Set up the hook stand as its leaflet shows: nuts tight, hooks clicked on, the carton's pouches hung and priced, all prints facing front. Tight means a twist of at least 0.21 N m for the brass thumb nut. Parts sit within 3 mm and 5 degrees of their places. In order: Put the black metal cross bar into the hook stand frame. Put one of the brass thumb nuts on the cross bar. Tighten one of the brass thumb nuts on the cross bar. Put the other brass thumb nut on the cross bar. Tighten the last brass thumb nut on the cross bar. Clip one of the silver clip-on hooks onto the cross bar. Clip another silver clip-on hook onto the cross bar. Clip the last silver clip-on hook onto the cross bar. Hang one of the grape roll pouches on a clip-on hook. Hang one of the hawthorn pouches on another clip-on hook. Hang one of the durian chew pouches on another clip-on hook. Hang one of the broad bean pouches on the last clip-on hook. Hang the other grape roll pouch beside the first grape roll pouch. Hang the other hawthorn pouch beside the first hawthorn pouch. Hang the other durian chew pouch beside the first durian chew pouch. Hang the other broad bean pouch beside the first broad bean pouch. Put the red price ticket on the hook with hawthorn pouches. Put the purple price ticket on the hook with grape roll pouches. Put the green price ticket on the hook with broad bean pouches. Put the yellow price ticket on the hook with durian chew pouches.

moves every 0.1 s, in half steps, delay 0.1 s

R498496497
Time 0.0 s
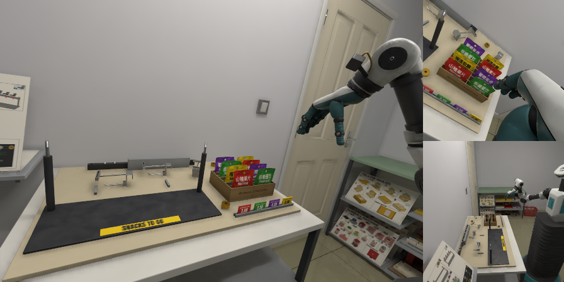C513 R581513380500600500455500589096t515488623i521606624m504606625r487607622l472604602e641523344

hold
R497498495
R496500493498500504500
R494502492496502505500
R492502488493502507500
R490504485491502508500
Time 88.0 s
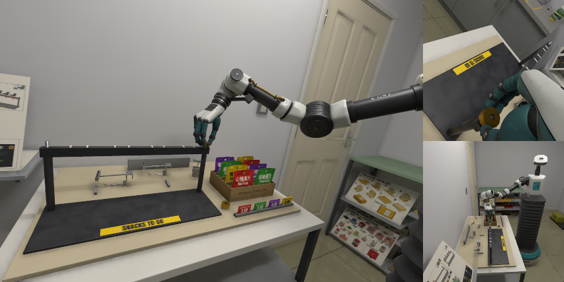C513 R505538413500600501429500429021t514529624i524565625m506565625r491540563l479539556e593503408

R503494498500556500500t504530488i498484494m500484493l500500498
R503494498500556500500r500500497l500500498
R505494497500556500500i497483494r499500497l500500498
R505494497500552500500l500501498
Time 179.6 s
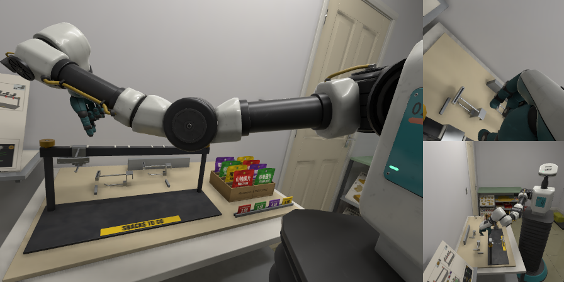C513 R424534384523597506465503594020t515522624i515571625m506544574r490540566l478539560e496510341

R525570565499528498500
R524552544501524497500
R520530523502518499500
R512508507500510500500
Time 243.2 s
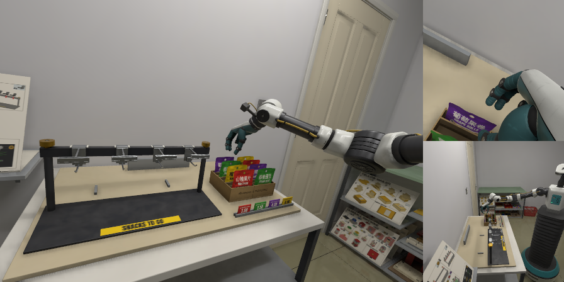C513 R534549445478597488453500588033t515523624i524569625m506572625r490541566l478539560e615518374

Rt500504500i500497500m500495500
Rt501503499m500498499
Rt501511497i499495499m500494498r500500498l501500498
R502496496t500503499i500498499m500498499r500499500l501500500
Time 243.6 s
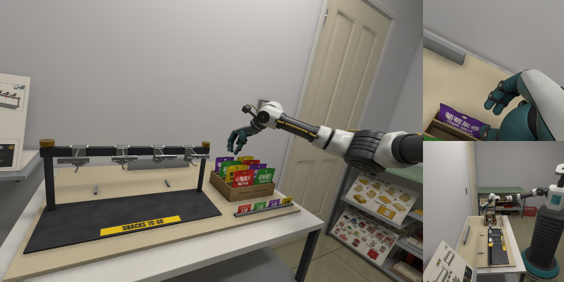C513 R535551447477597488454500589020t515529624i524564625m506564625r490541566l478539560e615518374

R502504496t500507498i499496499m500497499r500500498l501500499
R505518497t500497501i500501500m500501501r500500501l500500501
R505528497t500503500i500498500m500499500r500500499l500500499
R502530496t500495502i501503501m500502501r500500501l500500501
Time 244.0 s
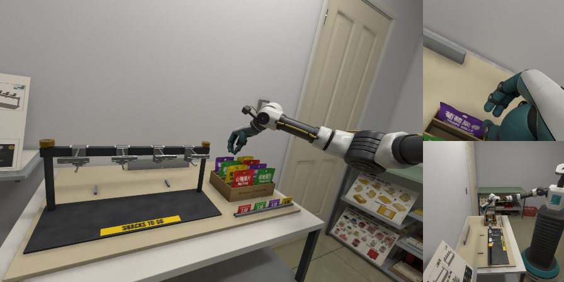C513 R535552447477597488454500589010t515535622i523560624m506561624r490540565l479539559e616518374

R502522496r500500501
R502510496
hold
hold
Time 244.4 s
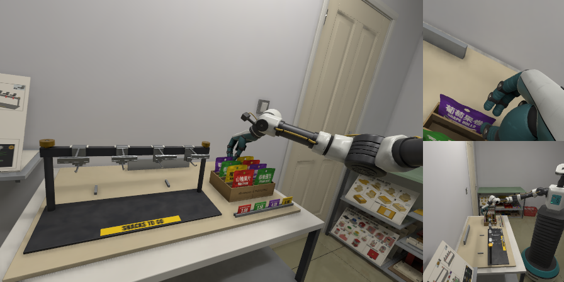C513 R535558447477597488454500589016t515531624i524562625m506563625r490540566l479539559e616520373

Rt500505500i500495500m500496500
hold
Rt500505500i500495500m500496500
Rt500505500i500495500m500496500
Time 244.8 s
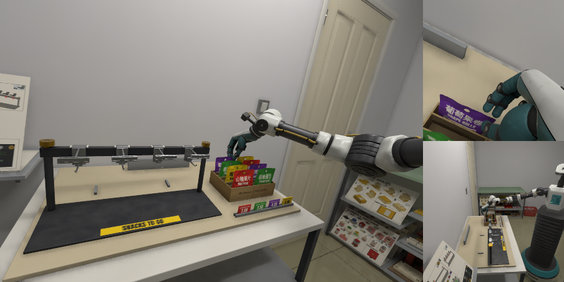C513 R535558447477597488454500589010t515534624i524559625m506560625r490540566l479539560e616520373

Rt500504500i500495500m500496500
Rt500505500i500494500m500496500
Rt500505500i500495500m500496500
Rt500500499i499499499m500496500
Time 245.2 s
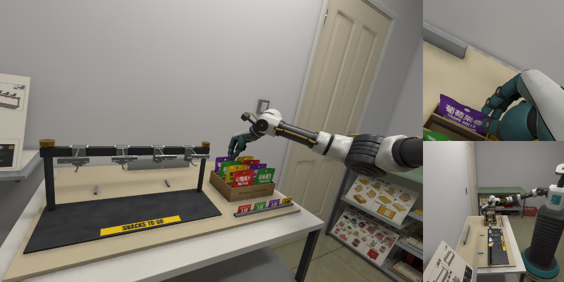C513 R535558447477597488454500589000t515539625i524554626m506555625r490540566l479539560e616520373

Rt500505498i499496498m500499499
Rt501512496i498494498m500497498r500500498l500500498
Rt502519493i498492497m500495497r500500497
Rt502518493i497491496m500493496r500500497l501500497
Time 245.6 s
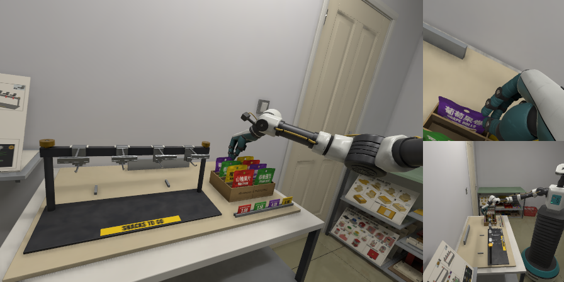C513 R535558447477597488454500589000t515540624i524552626m506554625r490540565l479539558e616520373

Rr500500497
R502494496r500500497l501501498
R502476496r500500497l500500498
R502452496r500500497l500500498
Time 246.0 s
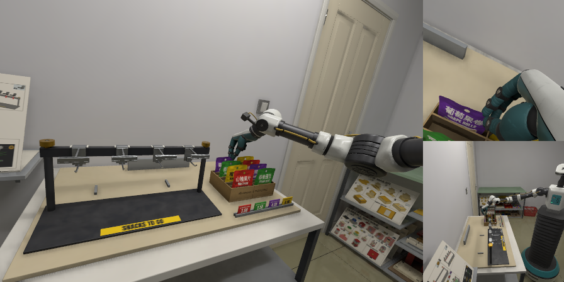C513 R535557447477597488454500589000t515541624i523552625m507553624r490540561l479540556e616520373

R499420496501500502500
R497400492498500504500r500501497l500501498
R489386488494502509500
R479388480493504514500
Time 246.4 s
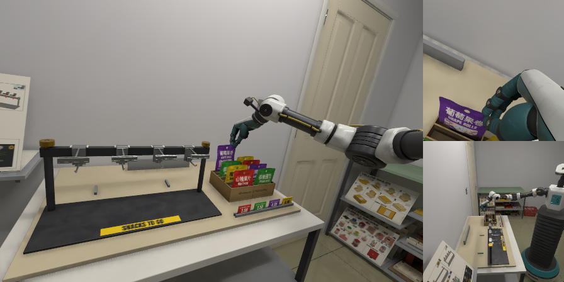C513 R535541446475596488454500589000t515541624i523553625m507553624r490541558l479540553e616515375

R470388470491504518500r500501499l500501498
R465394458491504518500
R462402446491504518500
R456410434492506517500r499501499
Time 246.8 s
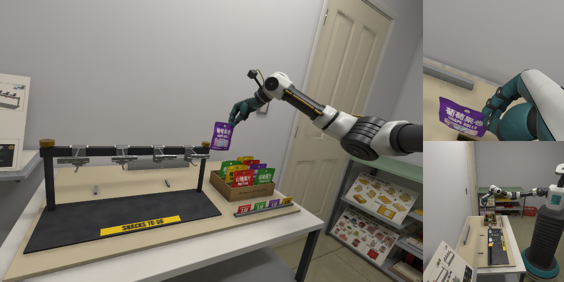C513 R528520440464591483457500590000t515541624i523553625m507553624r490542557l478541551e613509377

R452422424493504514500
R448432415493504514500
R446444409494502513500
R444454402496502512500
